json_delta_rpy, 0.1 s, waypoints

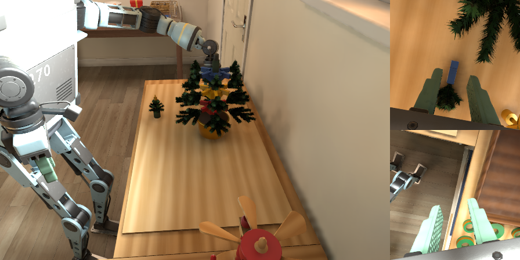R 335 -338 297, 0 1 -100, 68 -74 0, 34. L 543 448 84, 9 -31 -95, -95 -31 1, 34. Base. Camera 727 -642 700, -19 77 -61, 97 23 0

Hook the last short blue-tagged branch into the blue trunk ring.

{"right": {"position": {"x": 0.3, "y": 0.0, "z": -0.2}, "rotation": {"roll": 0.0, "pitch": -0.1, "yaw": 0.0}}, "left": {"position": {"x": 0.5, "y": -1.9, "z": -7.0}, "rotation": {"roll": 0.1, "pitch": -0.1, "yaw": 0.1}}, "base": {"forward": -0.1, "left": 0.2, "turn_left": 0.0}}
